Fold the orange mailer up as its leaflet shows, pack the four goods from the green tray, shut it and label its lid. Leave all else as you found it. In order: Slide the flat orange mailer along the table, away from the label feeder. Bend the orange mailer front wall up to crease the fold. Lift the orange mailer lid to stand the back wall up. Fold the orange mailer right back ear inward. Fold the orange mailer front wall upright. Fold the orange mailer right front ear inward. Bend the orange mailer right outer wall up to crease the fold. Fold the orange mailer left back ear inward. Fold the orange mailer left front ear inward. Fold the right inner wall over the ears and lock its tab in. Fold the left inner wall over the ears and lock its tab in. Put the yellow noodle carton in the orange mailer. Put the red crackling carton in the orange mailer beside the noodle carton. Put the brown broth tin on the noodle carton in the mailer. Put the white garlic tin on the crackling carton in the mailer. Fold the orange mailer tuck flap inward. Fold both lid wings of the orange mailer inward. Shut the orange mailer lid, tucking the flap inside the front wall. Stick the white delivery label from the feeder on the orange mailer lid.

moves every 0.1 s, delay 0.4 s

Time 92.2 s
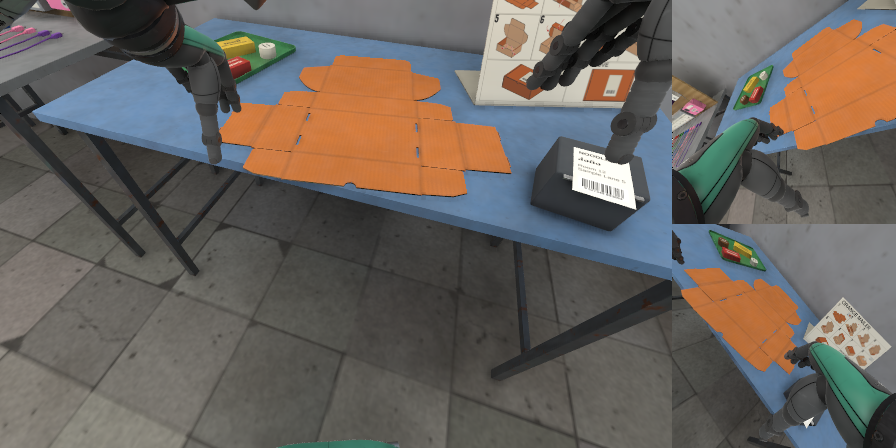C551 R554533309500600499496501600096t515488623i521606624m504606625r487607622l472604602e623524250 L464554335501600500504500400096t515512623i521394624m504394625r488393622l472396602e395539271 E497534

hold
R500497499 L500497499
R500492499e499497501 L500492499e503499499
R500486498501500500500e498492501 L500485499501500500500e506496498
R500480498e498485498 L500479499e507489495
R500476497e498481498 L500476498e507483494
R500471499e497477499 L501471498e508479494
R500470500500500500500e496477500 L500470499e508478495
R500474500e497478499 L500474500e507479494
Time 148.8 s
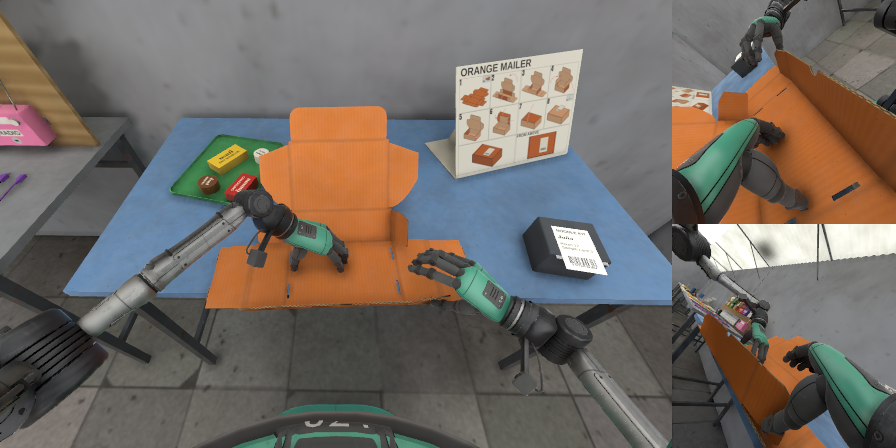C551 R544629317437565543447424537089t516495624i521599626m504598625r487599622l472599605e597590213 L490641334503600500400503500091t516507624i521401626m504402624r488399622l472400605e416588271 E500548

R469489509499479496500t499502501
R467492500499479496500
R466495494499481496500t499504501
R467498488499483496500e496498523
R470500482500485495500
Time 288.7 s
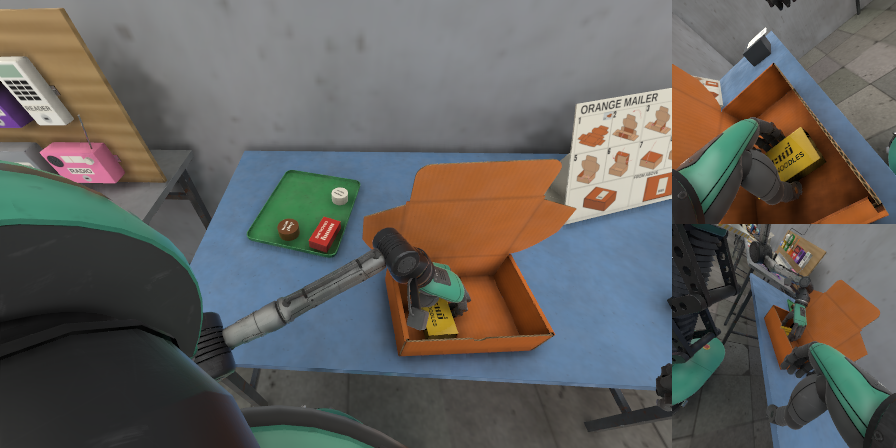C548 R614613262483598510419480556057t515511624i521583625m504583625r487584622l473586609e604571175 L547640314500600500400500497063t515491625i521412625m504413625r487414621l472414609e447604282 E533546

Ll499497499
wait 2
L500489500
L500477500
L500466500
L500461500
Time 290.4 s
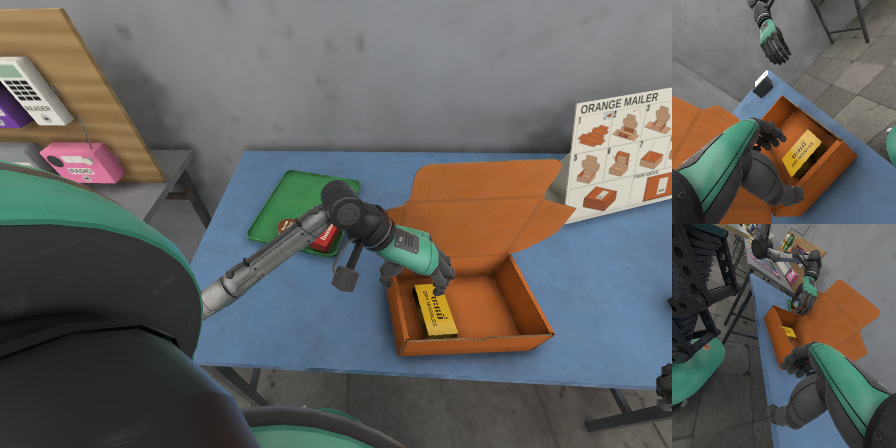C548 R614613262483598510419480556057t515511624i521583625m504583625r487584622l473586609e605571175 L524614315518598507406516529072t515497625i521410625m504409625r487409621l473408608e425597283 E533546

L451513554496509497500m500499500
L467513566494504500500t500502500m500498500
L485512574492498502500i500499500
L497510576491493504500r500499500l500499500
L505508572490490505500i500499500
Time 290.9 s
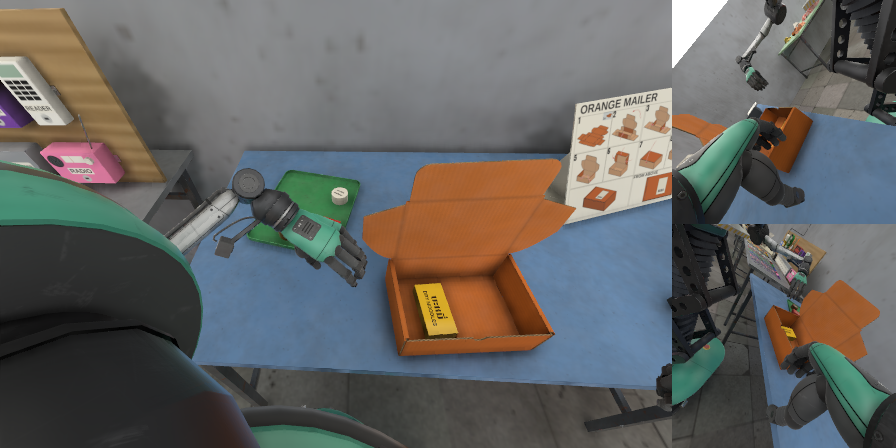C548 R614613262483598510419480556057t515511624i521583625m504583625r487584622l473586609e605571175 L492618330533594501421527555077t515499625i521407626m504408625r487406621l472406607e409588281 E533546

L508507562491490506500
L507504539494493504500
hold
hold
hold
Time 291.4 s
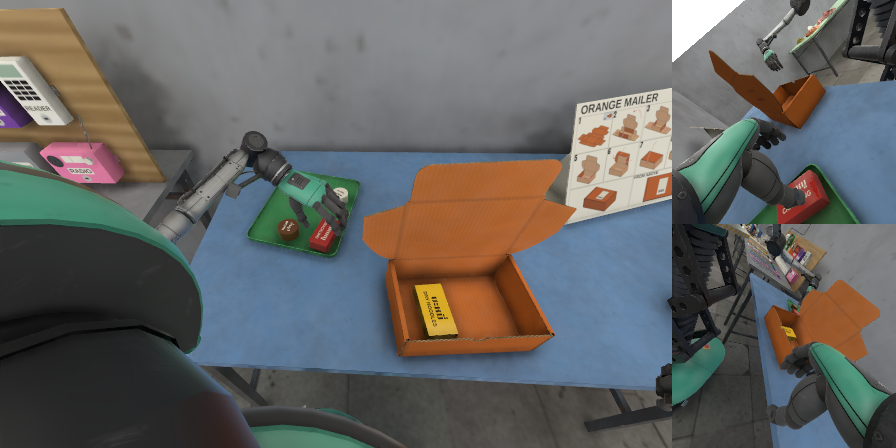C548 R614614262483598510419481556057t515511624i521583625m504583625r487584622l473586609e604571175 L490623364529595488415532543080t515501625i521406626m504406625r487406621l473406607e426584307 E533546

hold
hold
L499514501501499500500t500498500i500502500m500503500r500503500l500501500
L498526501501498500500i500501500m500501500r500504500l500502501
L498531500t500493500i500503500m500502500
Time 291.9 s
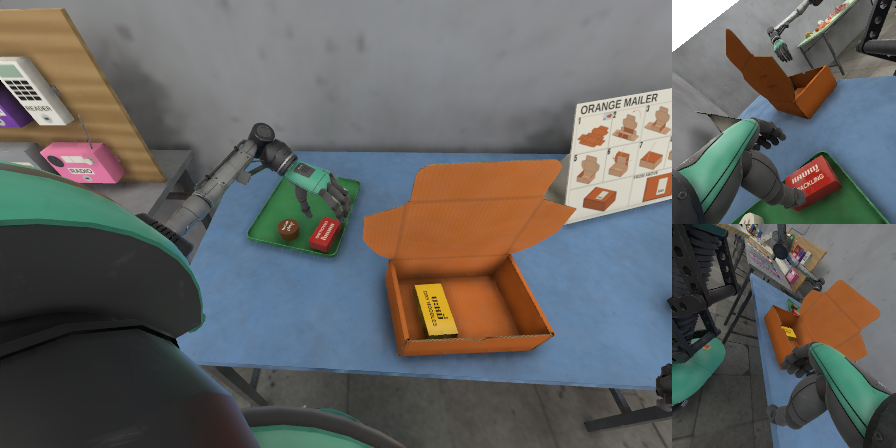C548 R614613262483598510419480556057t515511624i521583625m504583625r487584622l473586609e605571175 L491623368528595487414531540080t515501625i521406626m504406625r487405621l473406607e430582310 E533546

L499527500t500497500i500504500m500504500r500504500l499502501
L500524500t500496500i500504500m500505500r500504500l500503501
L500521500t500497500i500504500m500505500
L500513500i500501500m500501500r500502500l500501500
Lt500493500i500504500m500501500
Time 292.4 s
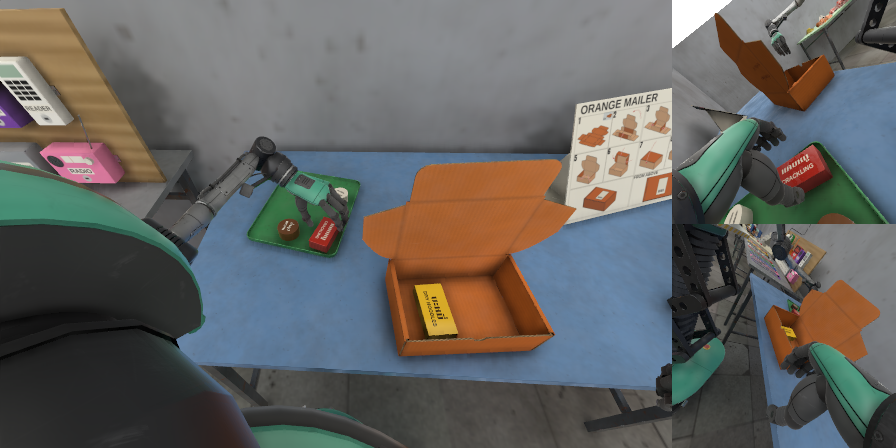C548 R614613262483598510419480556057t515511624i521583625m504583625r487584622l473586609e605571175 L490634368528595488413531538072t515496625i521409626m504408625r487410621l473409608e432584309 E533546

L500506499t500489500i500506500m500503500r500502500l500501500
Lt500487500i500507500m500504500
Lt500487499i500507500m500505500l500501500
Lt499506500i500498500m500501500
Lt499510500i500497500m500499500
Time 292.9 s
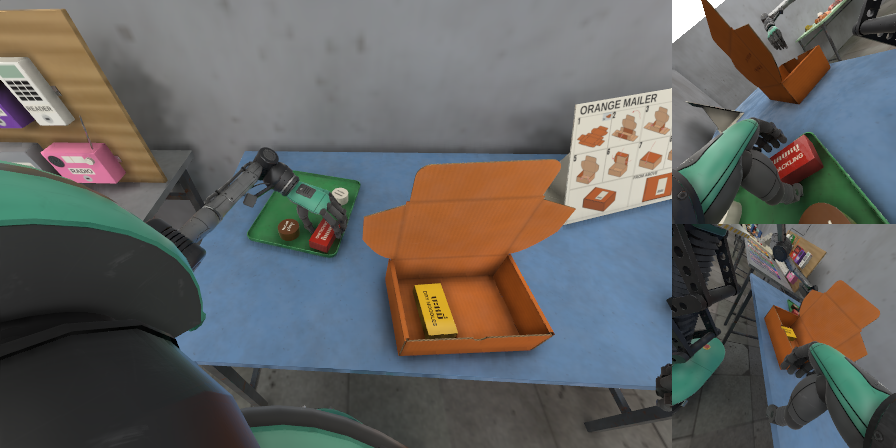C548 R614614263483598510419480556057t515511624i521583625m504583625r487584622l473586609e605571175 L490639369528595489413530539061t515490624i521415626m504413625r487413621l473412609e434585310 E533546

Lt499512500i500496500
Lt499512500i500498500
Lt499513500i499500500
Lt499513500i500501500
Lt499514500
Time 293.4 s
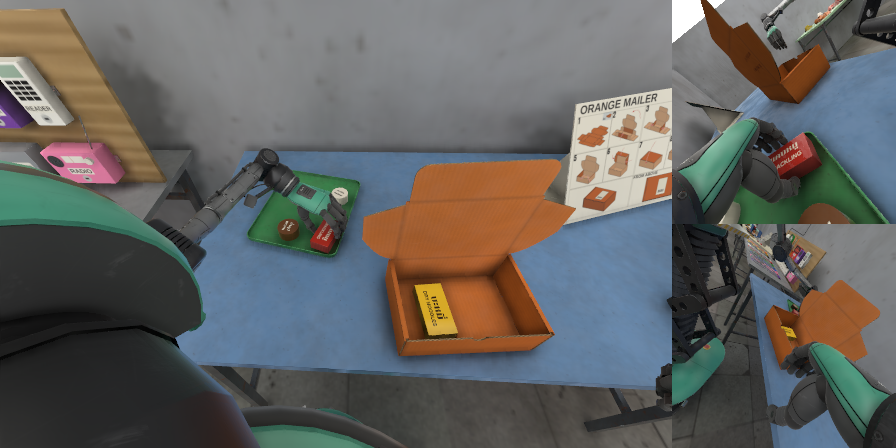C548 R614614263483598510419480556057t515511624i521583625m504583625r487584622l473586609e604571175 L490639368528595488413530539055t515485624i521415626m504416625r487414621l473413609e434585310 E533546

Lt499511500i500502500m500502500r500502500l500502500
Lt499511500
Lt500503500i500499500m500500501r500504500l500503500
Lt500496500i500502500m500501500
Lt500490500i500504500m500502500
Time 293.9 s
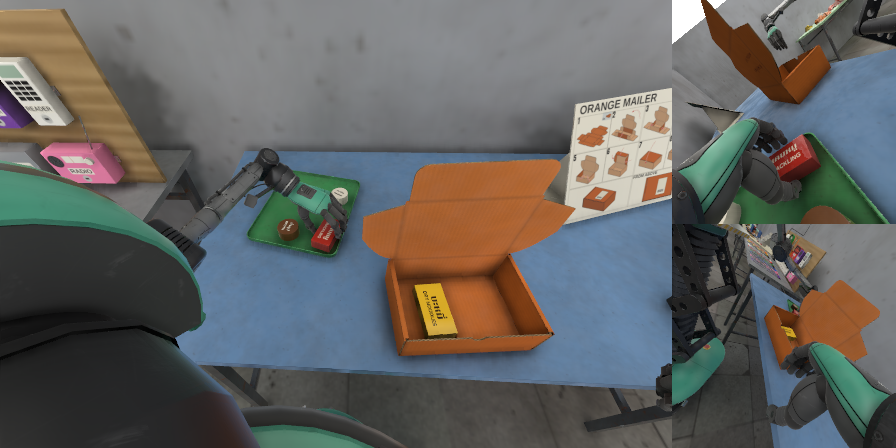C548 R614614263483598510419480556057t515511624i521583625m504583625r487584622l473586609e604571175 L490639368528595489413530539059t515489624i521415626m504415625r487414621l473413609e434585310 E533546

Lt501487499i500507500m500504499
Lt501487498i500507499m500504499
Lt500504500i500500499m500501500
Lt500506500
Lt500507500
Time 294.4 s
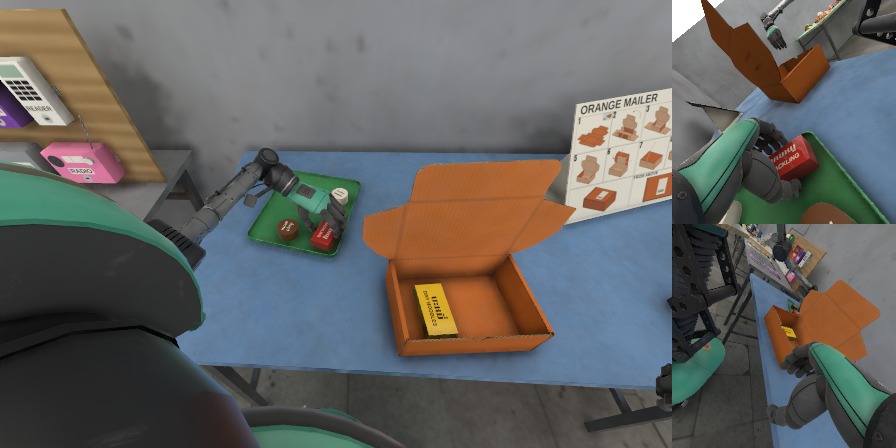C548 R614613262483598510419480556057t515511624i521583625m504583625r487584622l473586609e605571175 L490639369528595489413530539052t515485624i521419626m504418625r487418621l473416609e434585310 E533546

Lt500497500i500503500m500501500l500505500
Lt500490500i500506501m500502500r500501500l500506500
Lt501486499i500507500m500503499r500502500
Li500507500
Li500508499m500505499l500501500
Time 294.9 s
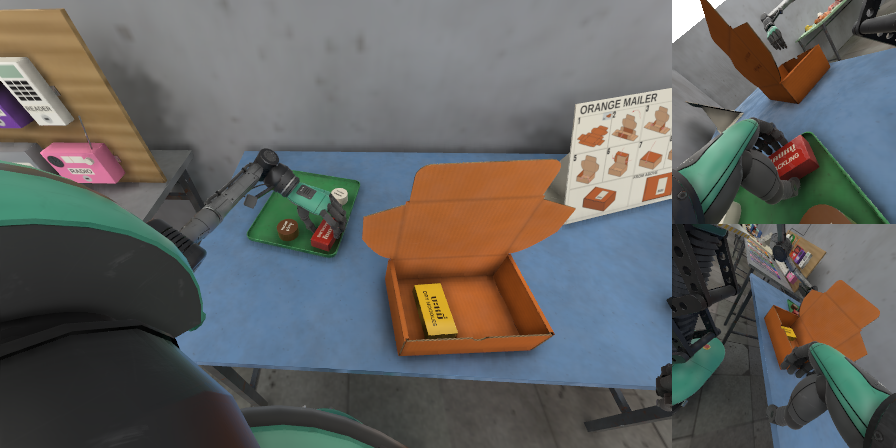C548 R614614262483598510419480556057t515511624i521583625m504583625r487584622l473586609e604571175 L490639368528595489413530539051t515485624i521419625m504419625r487418621l473416609e434585310 E533546

hold
hold
Lr500502500
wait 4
L500485499
L500470495
L499468478502500496500
L498478454504501493500
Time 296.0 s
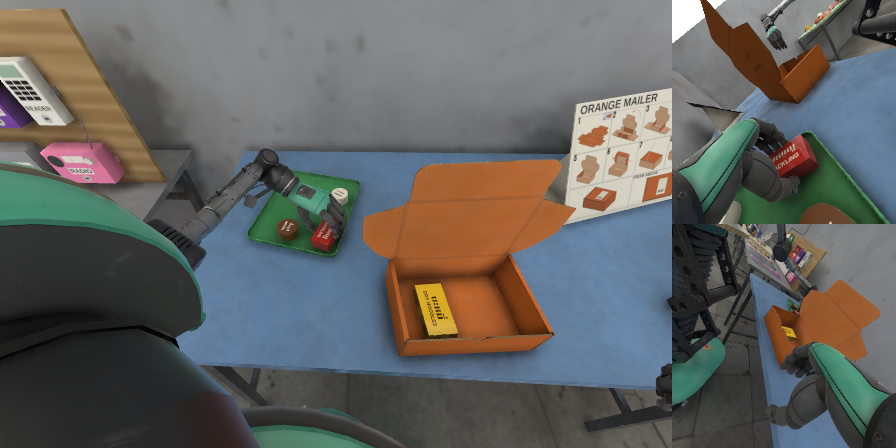C548 R614613262483598510419480556057t515511624i521583625m504583625r487584622l473586609e604571175 L490639368528595489413530539047t515482624i521420625m504420625r487419622l473422609e434585310 E533546

L498483437506501491500
L501481431506500491500
L507480430505499491500
L515480432503498492500t500487498m500502500r500502500
L527480438502496493500
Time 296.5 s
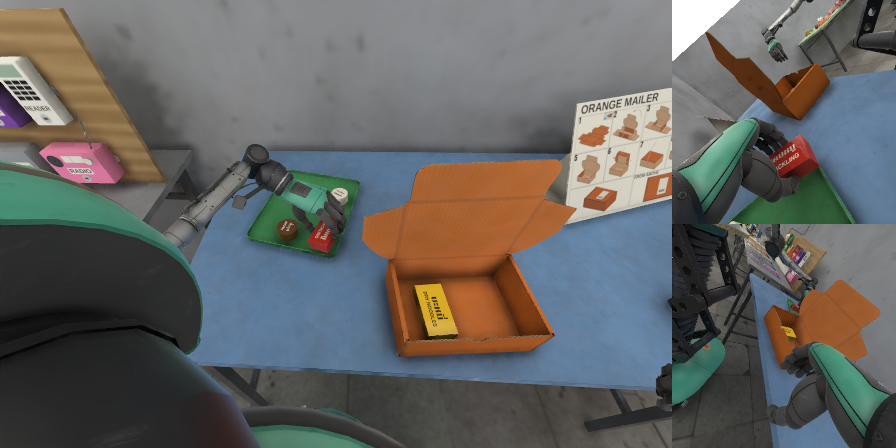C548 R614613262483598510419480556057t515511624i521583625m504583625r487584622l473586609e604571175 L490627353535594493415534541047t516483624i521421625m504420625r487419622l473422609e419588295 E533546

L539480446501494495500
L552483459499493497500
L561487470498492499500
L567491483497491500500
L570494491496491501500e541522519
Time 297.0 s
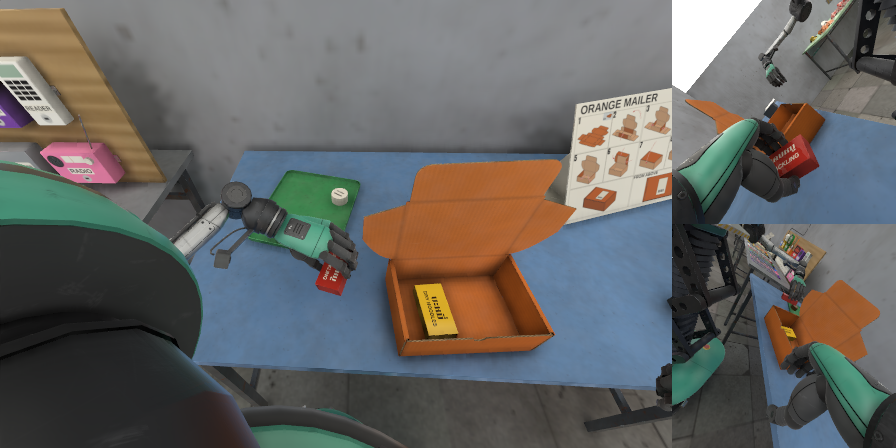C548 R614613262483598510419480556057t515511624i521583625m504583625r487584622l473586609e605571175 L497618324545589502418541539048t516483624i521421625m504420625r487420622l473422609e409591272 E533546

L572497497495490502500e553523521
L573500500495490504500e561521519
L573503502495489505500e566516516
L573506503495488506500e568510514
L570509501494488507500e559501523
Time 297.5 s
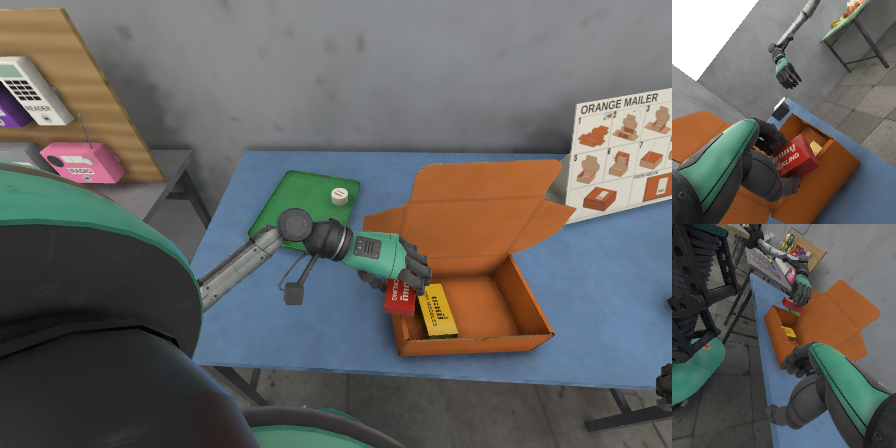C548 R614613262483598510419481556057t515511624i521583625m504583625r487584622l473586609e605571175 L532613313544590503412542523048t516483624i521421625m504420625r487420622l473422609e425600273 E533546

L563514499494488508500e545492533
L540527500497492506500e521491527
L516540501499496502500e503497509
L500548501
L497546501
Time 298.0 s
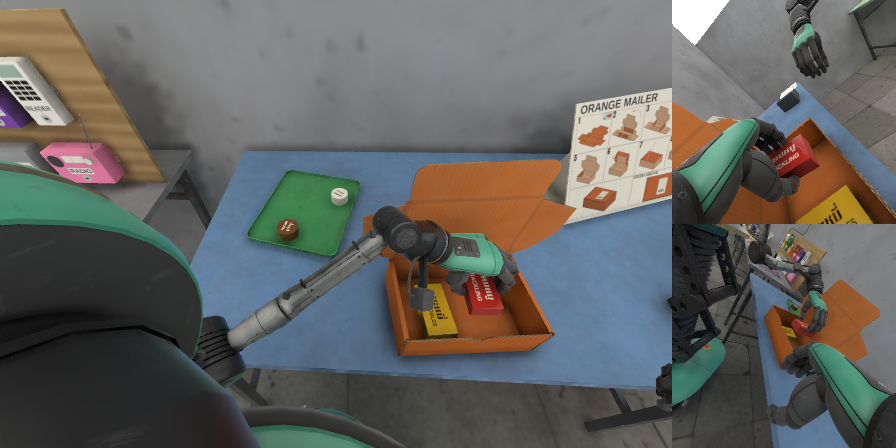C548 R614613262483598510419481556057t515511624i521583625m504583625r487584622l473586609e604571175 L567617313533595501405533501048t516482624i521420625m504420625r487420622l473422609e454603284 E533546

L499535501t499488498r501502500
L500523501
L500511500
hold
L499501500
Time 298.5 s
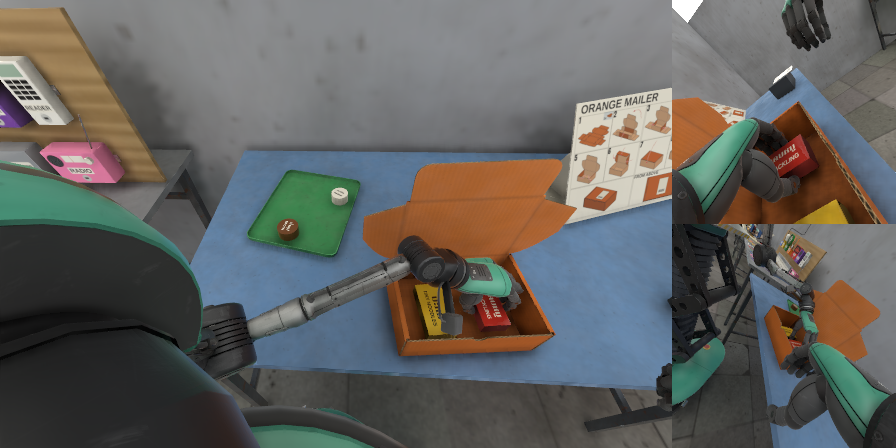C548 R614613262483598510419481556057t515511624i521583625m504583625r487584622l473586609e605571175 L571636313531595501405531497048t515483624i521421625m504420625r487419622l473422609e455603285 E533546

hold
hold
L499502500
hold
L499502499
hold
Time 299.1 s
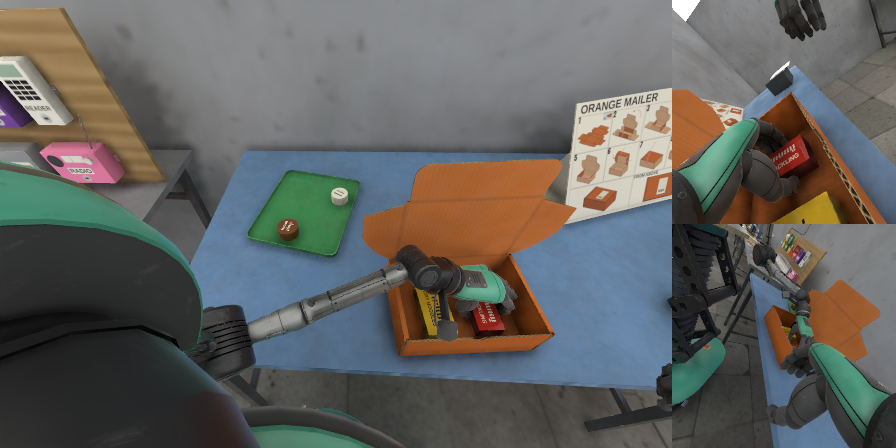C548 R614613262483598510419480556057t515511624i521583625m504583625r487584622l473586609e604571175 L571639313531595501405531497047t515482624i521420625m504419625r488419622l473422609e455603285 E533546

hold
L499503500t501491499i499506500r500502500
Lt500497500i500502500m500501500r500501500
Lt500501500i500499500m500499500r500499500l500499500
Lt500502500m500499500r500499500l500498500
Lt500503500i500499500m500498500r500498500l500497500
Lt500503500i500499500m500498500r500498500
Lt500504500i500498500m500498500r500497500l500497500
Lt500510501i500496500m500497500r500496500l500497500
Lt501511501r500498500l500497500
Lt501512501i500498500m500500499r500501500l500497500
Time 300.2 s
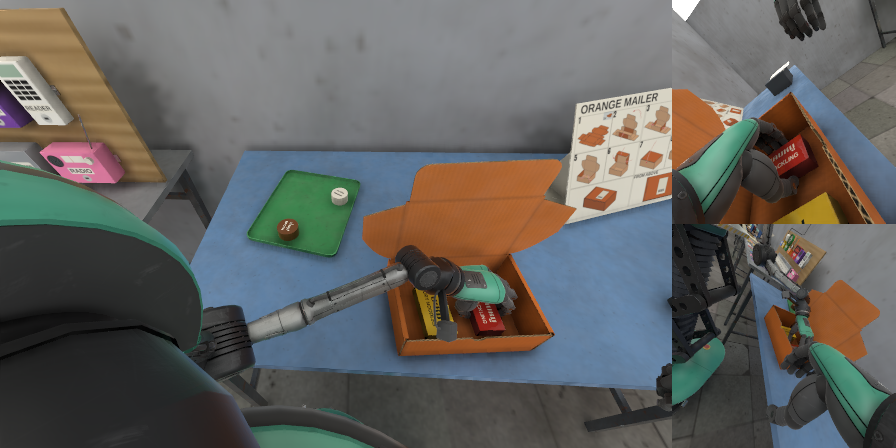C548 R614613262483598510419480556057t515511624i521583625m504583625r487584622l473586609e604571175 L571639313531595501405531497051t514483624i521418625m504417626r488416622l473420609e454603285 E533546

L499503500t501513500i500501500m500501500l500497500
Lt501514500i500502500l500497500
Lt501516499i500501500m500499500r500499500l500497500
Lt501517499i500498500m500498500r500498500l500497500
Lt501517499i500498500
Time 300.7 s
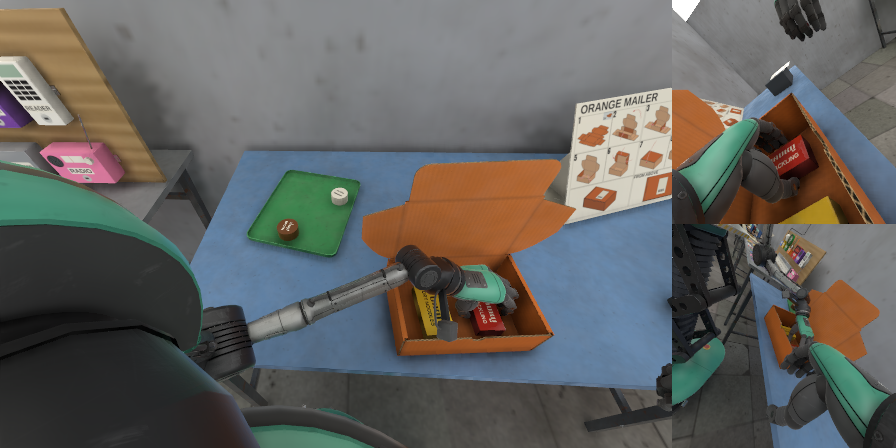C548 R614613262483598510419480556057t515511624i521583625m504583625r487584622l473586609e604571175 L571639313531595501405531497056t515485624i521414625m504415625r488414622l473415609e455603285 E533546

Lt501516499
Lt501515499
hold
hold
hold
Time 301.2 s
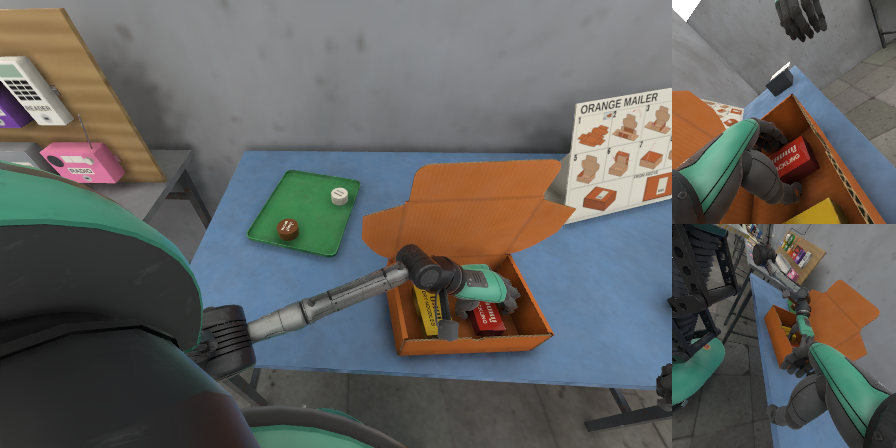C548 R614613262483598510419480556057t515511624i521583625m504583625r487584622l473586609e604571175 L571638313531595501405531497065t515493624i521413625m504413625r488413622l473411609e455603285 E533546

L498496499t501510499
L498484499
L500470500t500503499
L500461500t499492501
L500455500t499490501
L497454500501502501500t499495501r500499500l500499500
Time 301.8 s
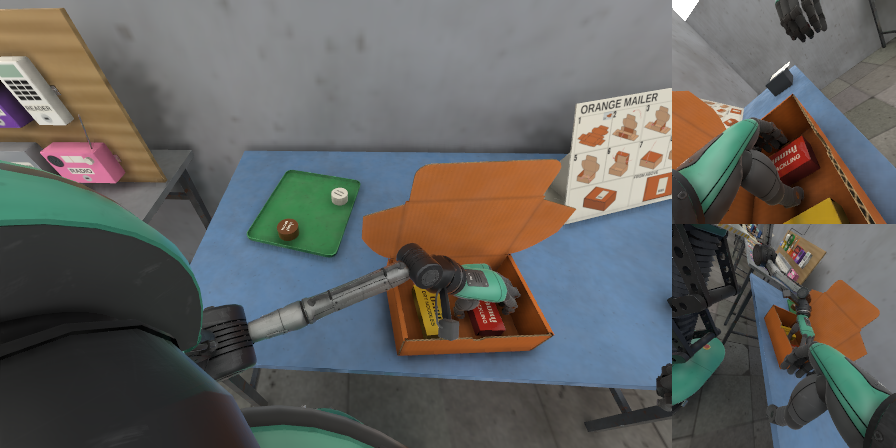C548 R614613262483598510419480556057t515511624i521583625m504583625r487584622l473586609e604571175 L571638313530595501405530498072t515500624i521413625m504413625r488413622l473411609e455603285 E533546

L479468501504509503500t500494501i500502500m500501500
L457484501507517506500t500499500i500498500m500498500r500498500l500498499e469490519
L439495501509522507500e454486519
L433497500509523508500i500496500m500497500r500498500l499497499e449482517
L430499501508522508500t500501500i500498500e446479514
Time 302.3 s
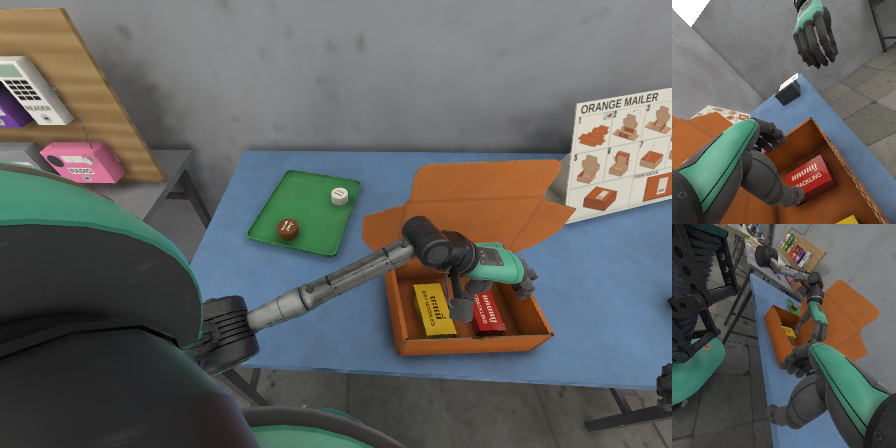C548 R614613262483598510419480556057t515511624i521583625m504583625r487584622l473586609e604571175 L570617312530595502405530500069t515497624i521413625m504413625r488413622l473411609e454601291 E533546

L430500503508520508500t500502500i500498500m500498500r500498500l499495499e446476509
L430502505507518508500e446472505
L431503508506516508500t500502500i500498500m500498500r500498500l500497499e447467501
L432504513505514508500e450464498
L433505519504511507500t500502500i500498500m500498500r500497500l500498499e454462496
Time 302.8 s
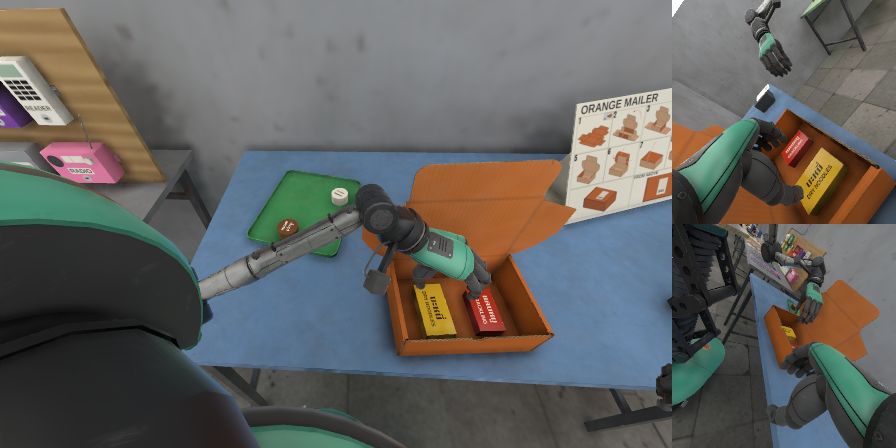C548 R614613262483598510419480556057t515511624i521583625m504583625r487584622l473586609e605571175 L543614313521597507408518534070t515495625i521411625m504411625r488410622l473410609e434594297 E533546

L436507526503509507500t500502500e461463495
L439509532502507507500t500503500i500498500m500497500r500497500l500498499e469467495
L444509540500504506500t500502500i500498500
L449510547499501505500t500502500i500497500m500497500r500498500l499496498
L455509554497498505500
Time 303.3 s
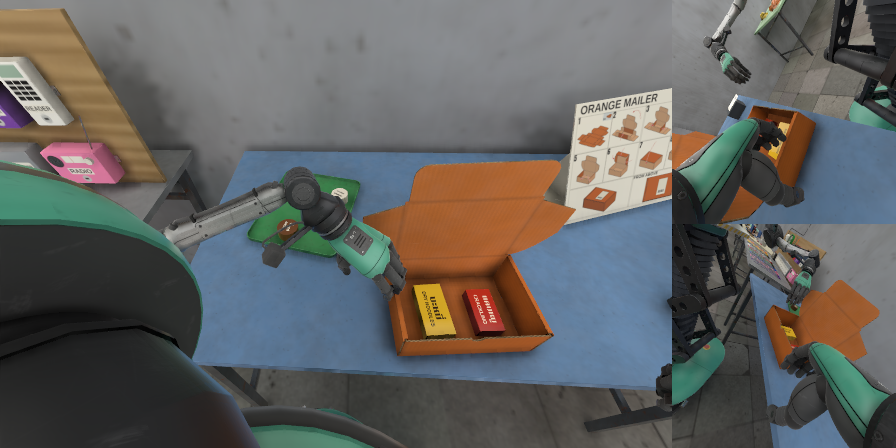C548 R614613262483598510419480556057t515511624i521583625m504583625r487584622l473586609e605571175 L505616320512598515419501559075t515498625i521408626m504408625r488407622l473407608e404575297 E533546

L460509559496495504500t500502500i500498500m500498500r500498500l499496498
L466508563494491503500
L470507564493489502500t500502500i500498500m500498500r500498500l499495498
L475506561493488502500
L479505553493488502500
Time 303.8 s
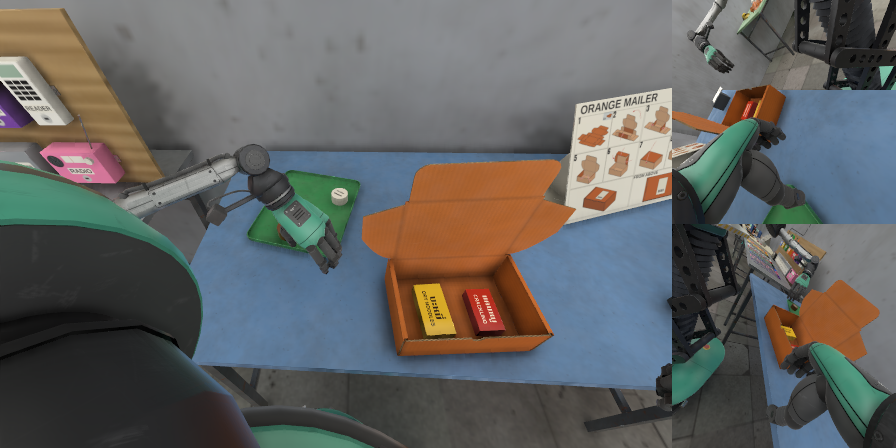C548 R614613262483598510419480556057t515511624i521583625m504583625r487584622l473586609e605571175 L479620342504599513422495562082t515501625i521405626m504405625r487404622l473407608e401567299 E533546

L488503533
L495501513499497501500
hold
hold
hold
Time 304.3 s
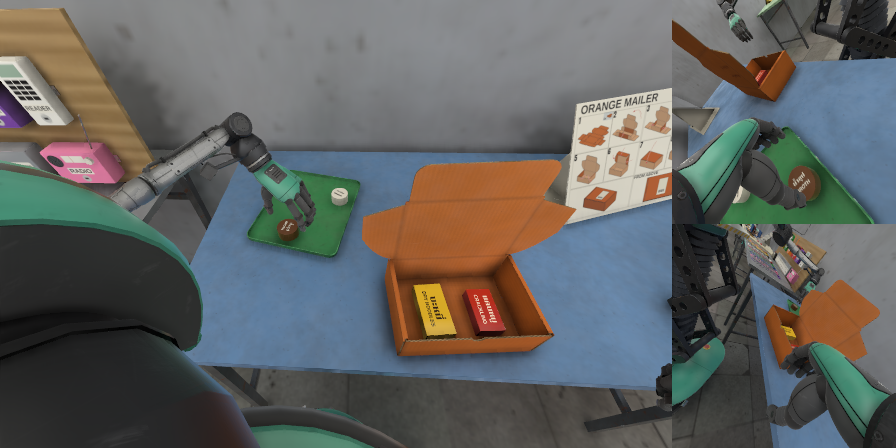C548 R614613262483598510419481556057t515511624i521583625m504583625r487584622l473586609e604571175 L467623369501600502412500548086t515504624i521403626m504403625r487402622l472403606e412570309 E533546

hold
L499513499t500498500i500502500m500503500r500501500l500502501
L499525498t500497500i500501500m500501500r500504500l500503502
L499531498t500492501i500503501m500502500
L500527500t500497500i500504500m500504500l500503501
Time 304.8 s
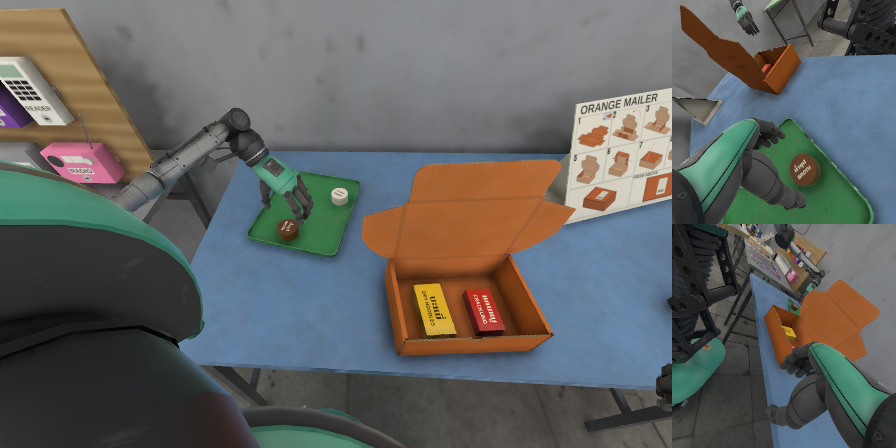C548 R614613262483598510419480556057t515511624i521583625m504583625r487584622l473586609e604571175 L466623372500600501411499546086t515504624i521402626m504403625r487402622l472402606e414570311 E533546

L500524500t500496500m500505500r500504500l500503501
L500521500i500502499m500505500
L499513500t500498500i500503500m500503500r500504500l500502501
Li500501500m500501500
Lt500494500i500504500m500502500
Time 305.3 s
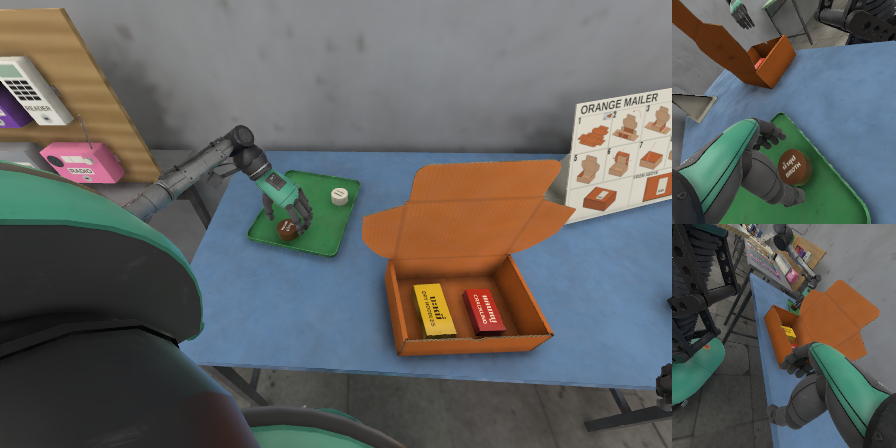C548 R614613262483598510419480556057t515511624i521583625m504583625r487584622l473586609e604571175 L465634371500600501411499546078t515498625i521406626m504405625r487406622l472406607e417574310 E533546

Lt500498500m500502500r500502500l500502501
Lt500498500i500501500
Li500501500m500502500l500503501
Lt500499500i500501500m500501500r500502500
Lt500494500i500504500m500502500
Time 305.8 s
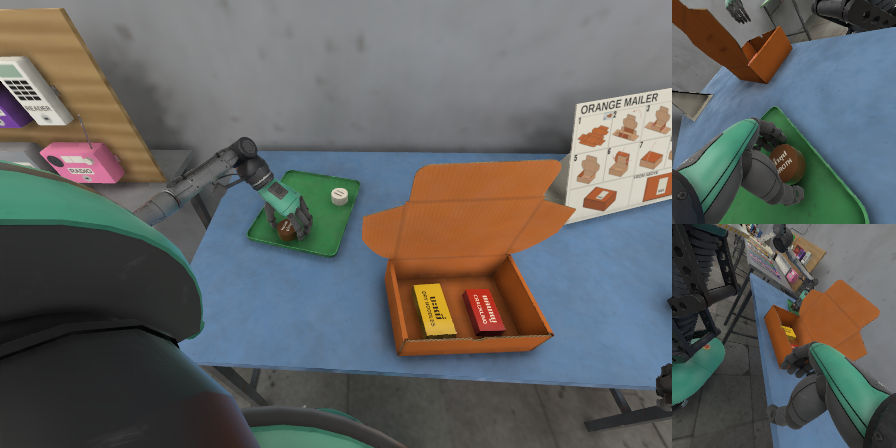C548 R614613262483598510419480556057t515511624i521583625m504583625r487584622l473586609e604571175 L465640371500600501411499546071t515495625i521410626m504410625r488410622l472408608e419576310 E533546

Lt500500499i500502500
Lt500499500
Lt500502500l500499500
Lt500499500i500502500m500503500r500502500l500501500
Lt500496500m500501500l500502500
Lt500499500m500502500l500499500
Lt500497500i500502500m500501500l499499499
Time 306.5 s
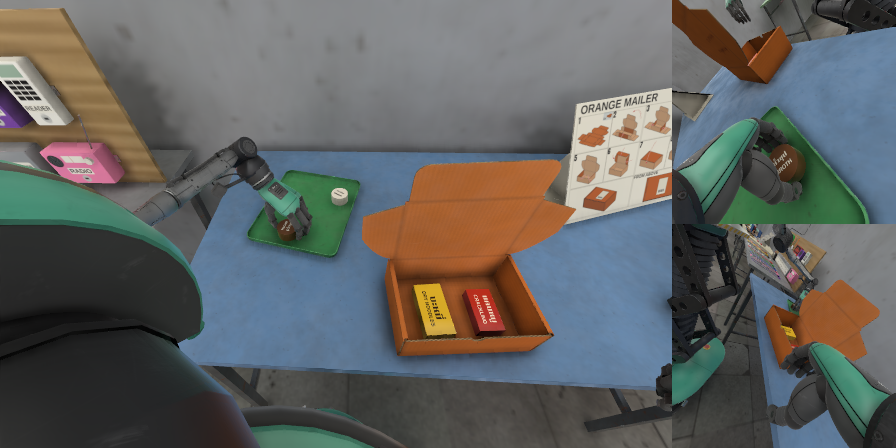C548 R614613262483598510419480556057t515511624i521583625m504583625r487584622l473586609e604571175 L465640371500600501411499546063t515492624i521414625m504414625r488413622l472412609e418576310 E533546

Li500502500m500503500r500502500l499496499
Lt500497500m500501500r500503500l499502499
Lt500492500i500504500m500502500
Lt500498500i500501500l500500499
Lt500494500i500503500m500503500r500506500l500503499
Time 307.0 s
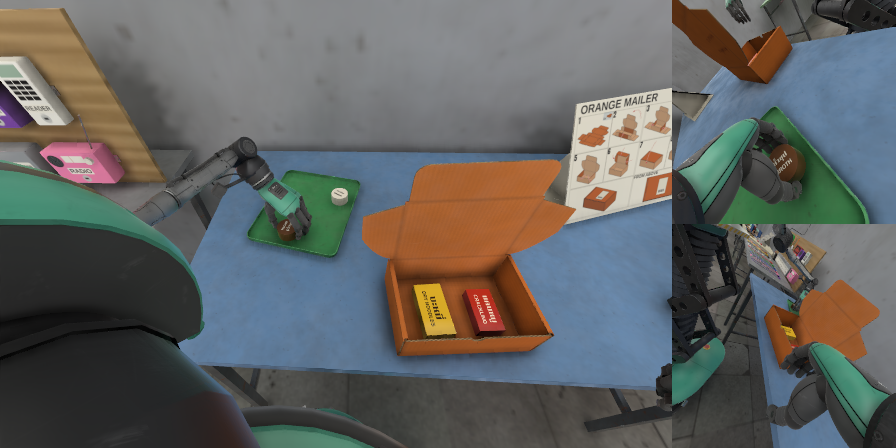C548 R614613262483598510419480556057t515511624i521583625m504583625r487584622l473586609e604571175 L465640371500600501411499546058t515489625i521417625m504416625r488415622l473415610e418576310 E533546

Lt500491498i500506499m500504499l500505500
Lt501489498
Lt501488498i500508499m500506499r500503500l500504500
Lr500503500l500503500
hold
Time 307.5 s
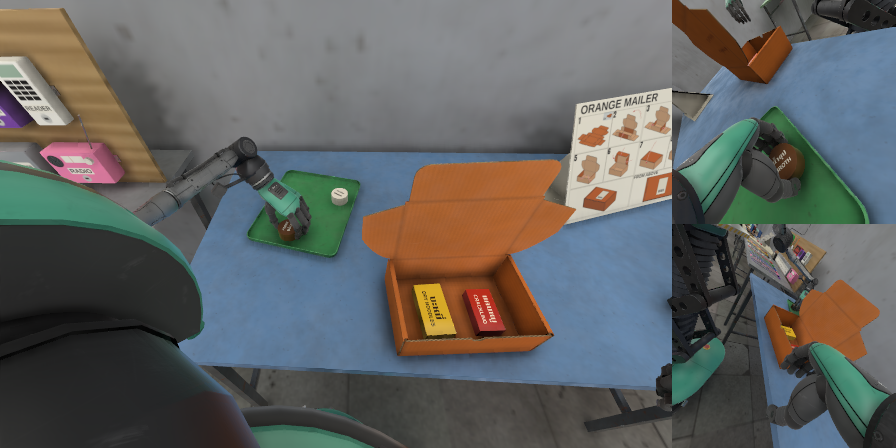C548 R614613262483598510419480556057t515511624i521583625m504583625r487584622l473586609e604571175 L465640371500600501411499546051t515485625i521420625m504418626r488422622l473419609e418576310 E533546

hold
Ll500501500
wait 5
L500499499
hold
hold
hold
L500483500
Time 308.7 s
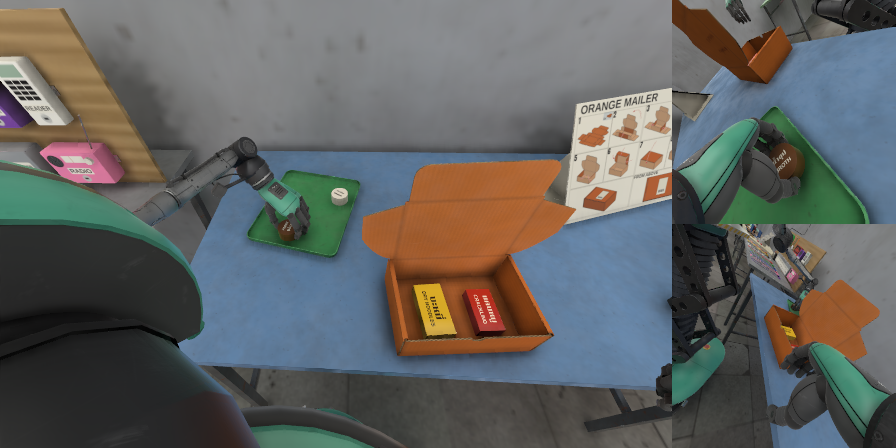C548 R614613262483598510419480556057t515511624i521583625m504583625r487584622l473586609e604571175 L465640371500600501411499546049t515484624i521420625m504419625r488426622l473424609e418576310 E533546

L501467497
L509467479502505500500
L518479458504510500500
L525486441505512500500
L528485436505511500500
L532486435504508499500e476486482
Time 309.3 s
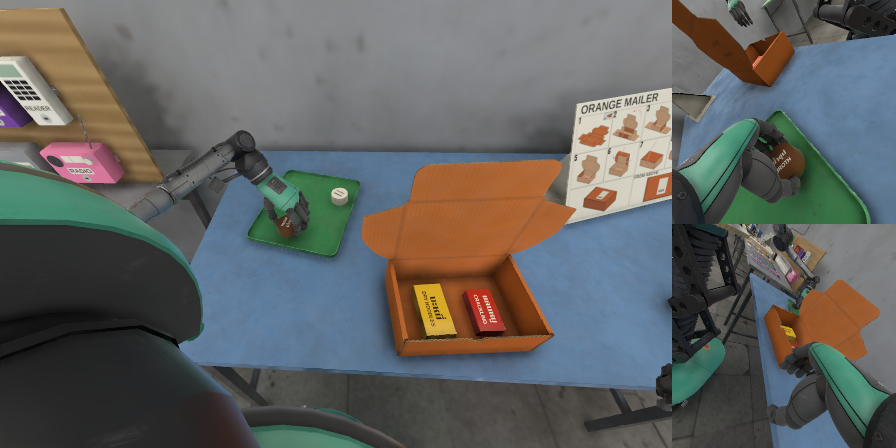C548 R614613262483598510419480556057t515511624i521583625m504583625r487584622l473586609e604571175 L465633371500600501411499546049t515484624i521420625m504419625r488426622l473424609e416574309 E533546

L535486437503505499500
L540485441502501499500
L545484446501497499500
L553484455500492498500
L560484464499488498500
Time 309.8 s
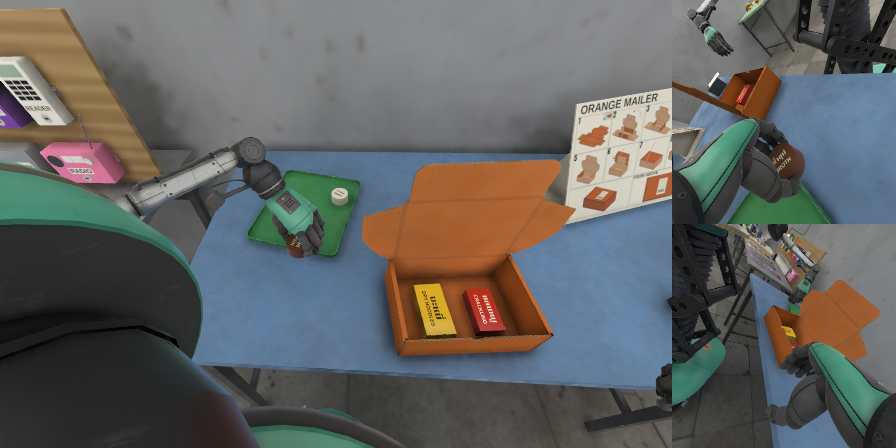C548 R614614262483598510419480556057t515511624i521583625m504583625r487584622l473586609e604571175 L479624342500599510421494560049t515484624i521420625m504419625r488426622l473424609e400567299 E533546

L566486474498484498500
L569489482497480498500t499488498m501505499
L572494489496477497500
L572498494496474498500
L571505497495471498500e564533495
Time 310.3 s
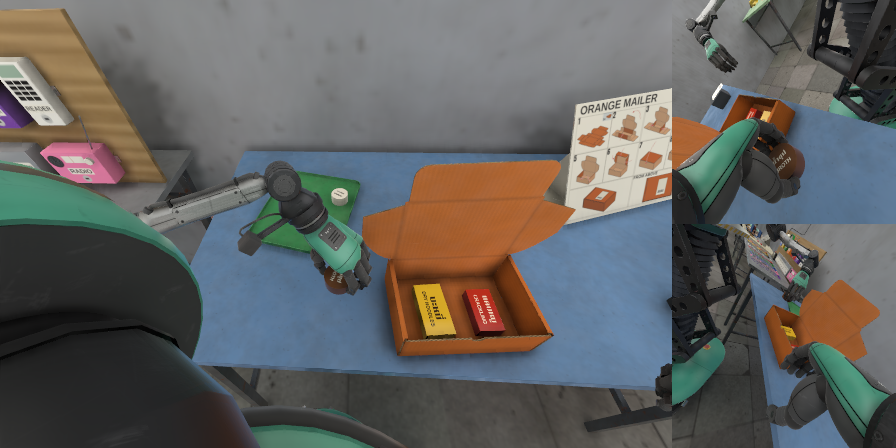C548 R614614262483598510419481556057t515511624i521583625m504583625r487584622l473586609e605571175 L504616318500599511414494551049t515484624i521420625m504419625r488426622l473424609e410577301 E533546

L564512498495470498500
L541521499496480499500t501488498
L516527500
L501532501
L498531501501500499500
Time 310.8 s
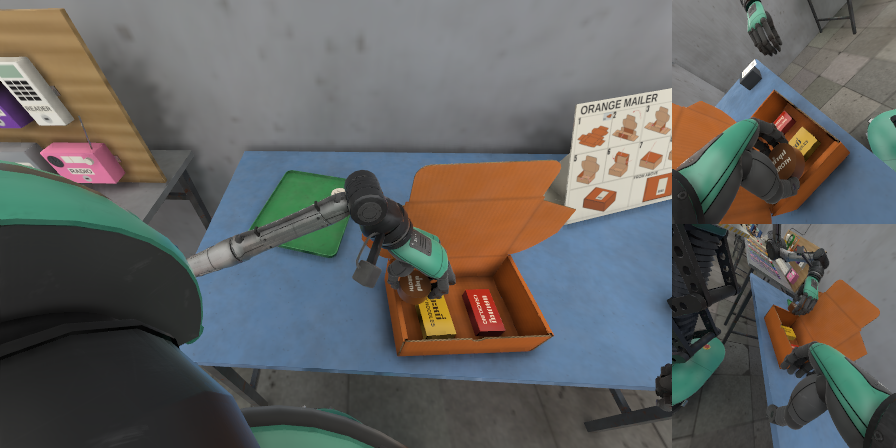C548 R614614262483598510419481556057t515511624i521583625m504583625r487584622l473586609e604571175 L536615313499600504401498516049t514484624i522421625m504419625r488426622l473424609e435591302 E533546

L499520501
L500508500t502488499i499507500
hold
hold
hold
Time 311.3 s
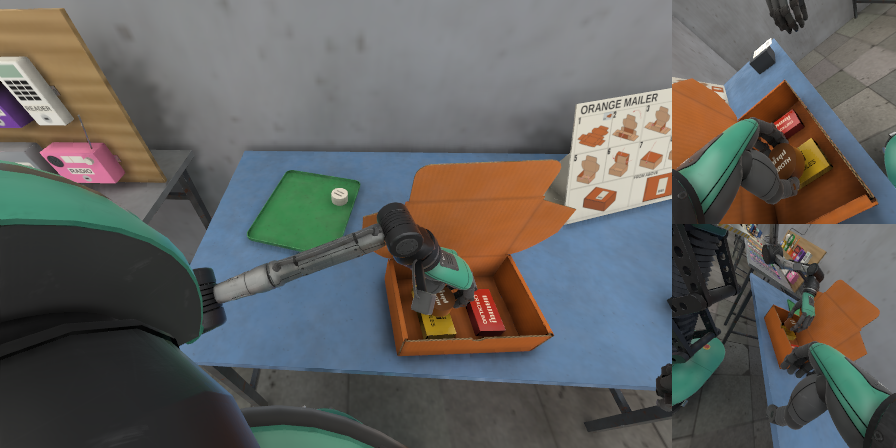C548 R614613262483598510419481556057t515511624i521583625m504583625r487584622l473586609e605571175 L546628313499600500400499498049t514484624i522421625m504419625r488426622l473424609e442597297 E533546

L499501500
L500503500
L500505500
L500505500
L500505500
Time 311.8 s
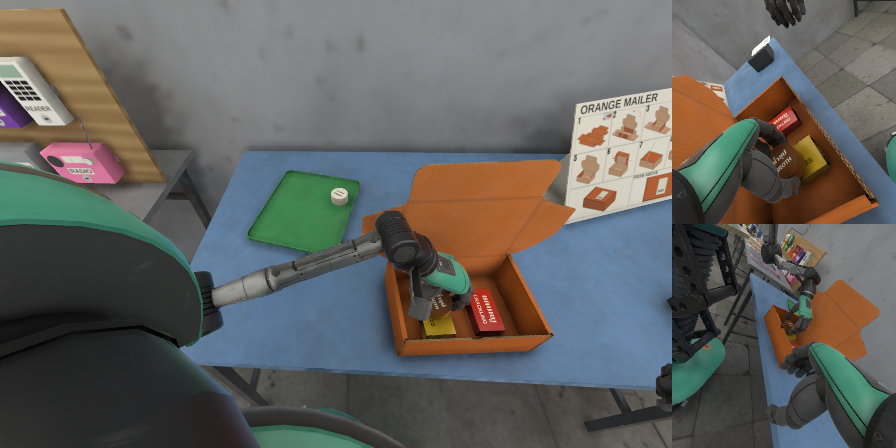C548 R614614262483598510419480556057t515511624i521583625m504583625r487584622l473586609e604571175 L546630313500600501400500498049t516484624i521420626m504419625r488426622l473424609e442597296 E533546

L500505500
L500505500
L499506500
L499499500
hold
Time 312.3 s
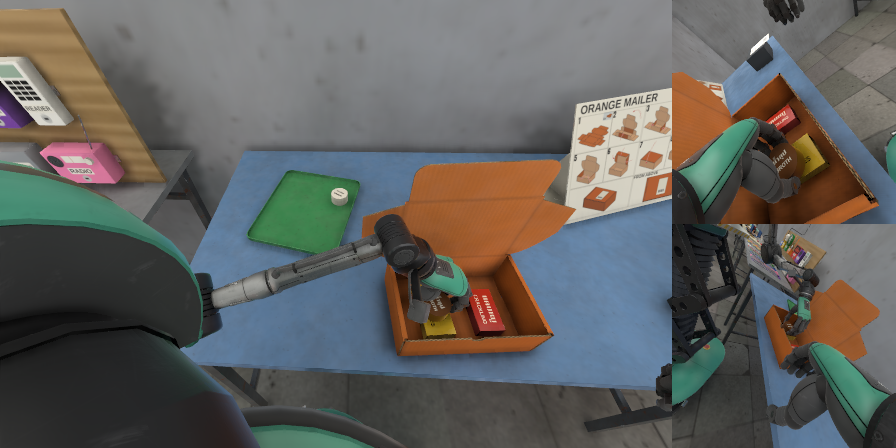C548 R614614262483598510419480556057t515511624i521583625m504583625r487584622l473586609e604571175 L546633313500600501400500498049t516484624i521420626m504419625r488426622l473424609e441597296 E533546

hold
hold
hold
hold
hold
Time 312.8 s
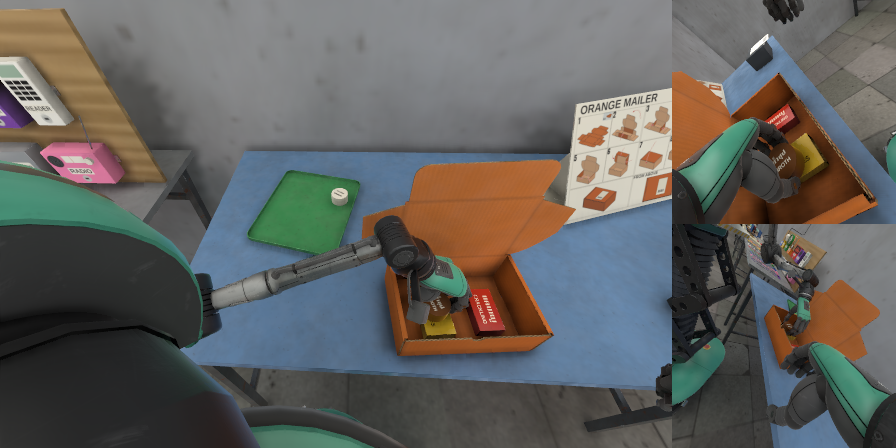C548 R614614262483598510419480556057t515511624i521583625m504583625r487584622l473586609e604571175 L546633313500600501400500498049t516484624i521420626m504419625r488426622l473424609e441597296 E533546

Lt500491499i500505499m500504500
Lt500497500i500502500m500501500
Lt500501500i500499500m500499500r500499500l500499500
Lt500501500i500499500m500499500r500498500l500498500
Lr500499500l500499500
L501499500t500501500i500499500m500499500r500499500l500499500
